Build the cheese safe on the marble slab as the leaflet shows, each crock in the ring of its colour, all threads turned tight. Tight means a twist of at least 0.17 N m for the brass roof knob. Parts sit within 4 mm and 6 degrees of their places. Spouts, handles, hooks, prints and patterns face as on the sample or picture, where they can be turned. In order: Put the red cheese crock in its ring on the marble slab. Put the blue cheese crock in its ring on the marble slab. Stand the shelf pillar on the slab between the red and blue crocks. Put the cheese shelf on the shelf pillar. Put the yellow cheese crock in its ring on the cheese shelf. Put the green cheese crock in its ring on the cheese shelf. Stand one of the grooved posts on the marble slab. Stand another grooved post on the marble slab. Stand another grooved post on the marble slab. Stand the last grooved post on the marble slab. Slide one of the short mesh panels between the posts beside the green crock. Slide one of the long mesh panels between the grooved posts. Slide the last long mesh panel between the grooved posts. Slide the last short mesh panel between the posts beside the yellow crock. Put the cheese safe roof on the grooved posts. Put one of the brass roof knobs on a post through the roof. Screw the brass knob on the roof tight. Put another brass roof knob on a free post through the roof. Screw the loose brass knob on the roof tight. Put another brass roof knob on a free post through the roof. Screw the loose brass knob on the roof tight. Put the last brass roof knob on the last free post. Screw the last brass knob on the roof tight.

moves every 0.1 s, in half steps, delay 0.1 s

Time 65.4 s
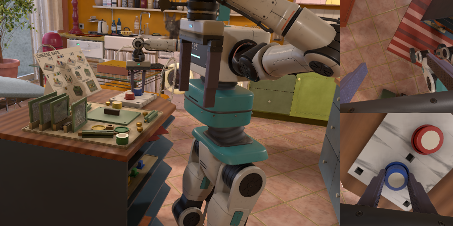C519 R461612674500600500401500483046e536543668 L516547427500600500466500594128e579513405

R500504500
hold
hold
R500502500500502500515
hold
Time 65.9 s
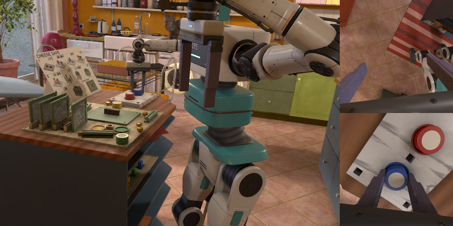C519 R461612674499600500401500484046e536543668 L516547426500600500466500594128e579513405

hold
hold
hold
hold
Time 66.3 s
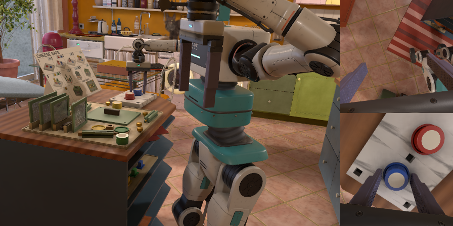C519 R461613674500600500401500484061e536543668 L516547427500600500466500594128e579513405

R500494500
R500484500
R498468496500498500500e497502500
R494454488501496498500e492502501
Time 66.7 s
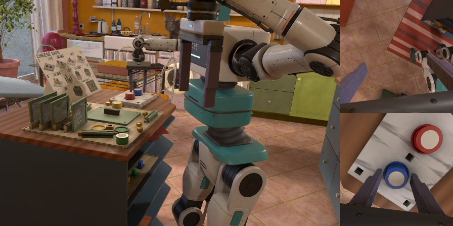C519 R461609674500600500401500484061e536543668 L516547427500600500466500594128e579513405

R487450472501492498500
R476458450500488500500
R466472431500482500539
R457486414498478499500
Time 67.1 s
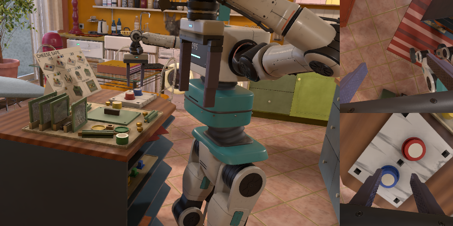C519 R456600663500600501403500475061e530541669 L516547426500600500466500594128e579513405

R454492404498476499500e436486503
R454494401500474500500e432488499
R453494403500474500500e427486495
R453494403497476500500
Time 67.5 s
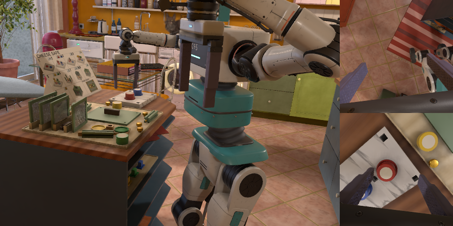C519 R447598645500600501409501458100e519539669 L516547426500600500466500594128e579513405

R453492403497476500500
R454494404500474500500
R453494403499474502500
R453492403499474502500
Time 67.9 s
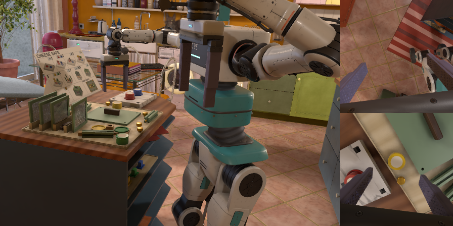C519 R435597620500600501420501440100e495532664 L516547426500600500466500594128e579513405

R453492403497476500500
R453492403497476500500
R453494403499474502500
R453494403499474502500e423474433
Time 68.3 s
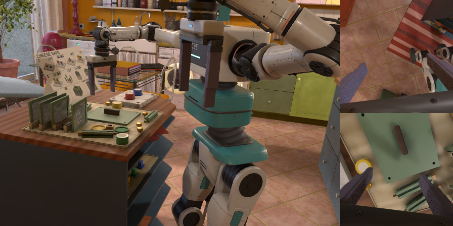C519 R426595601500600500432500427100e481528656 L516547427500600500466500594128e579513405

R453492403500476500500
R453490403499476502500
R453494403499474502500
R451494404499474502500
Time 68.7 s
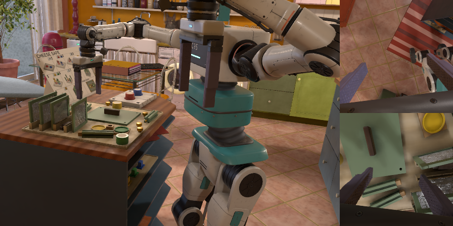C519 R413594577501600500449501414100e461522634 L516547426500600500466500594128e579513405

R454494404499476502500
R454494404499476502500
R458506415499478502500
R467522432499482502500
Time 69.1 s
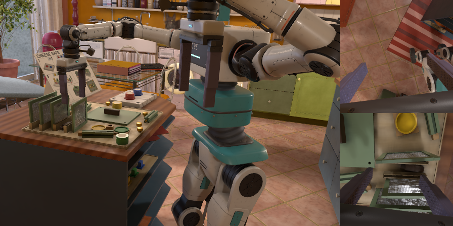C519 R404593556501600500466500406100e451522613 L516547426500600500466500594128e579513405

R477540456500488503500
R488554477500494503500
R495552493
R497538500
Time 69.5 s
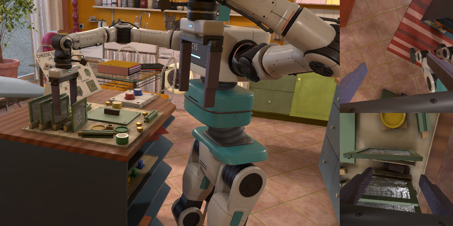C519 R400604549500600501472501404100e449527605 L516547426500600500466500594128e579513405

R499522502
R502510501
hold
hold
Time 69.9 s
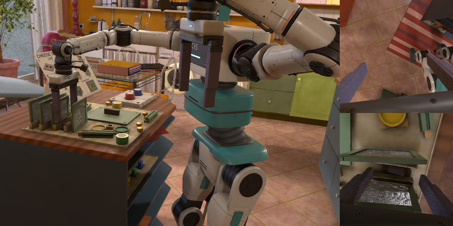C519 R400607549500600500472500404100e449529606 L516547426500600500466500594128e579513405

hold
R498504499
R498510499
R500524500
R500534500e501508498
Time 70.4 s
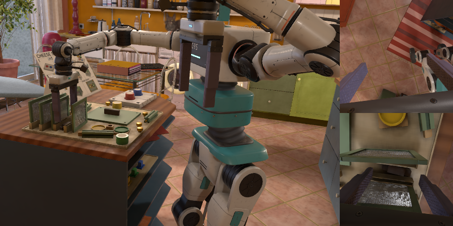C519 R400608549500600500472500404100e449530605 L516547426500600500466500594128e579513405

R500540500498500499500
R500540500
R500532500
R500520500
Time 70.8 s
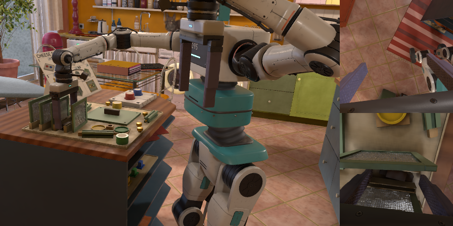C519 R400617549500600500472500404100e449533604 L516547426500600500466500594128e579513405

hold
hold
R501500498500500500464
hold
R500500500
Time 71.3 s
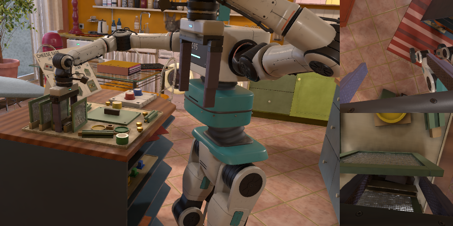C519 R400619549500600500472500404100e449534604 L516547426500600500466500594128e579513405

hold
hold
hold
hold
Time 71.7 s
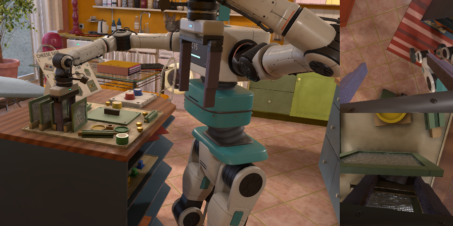C519 R400619549500600500472500404074e449534604 L516547426500600500466500594128e579513405

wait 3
R500486500
R500468500
R500444500
R500424500
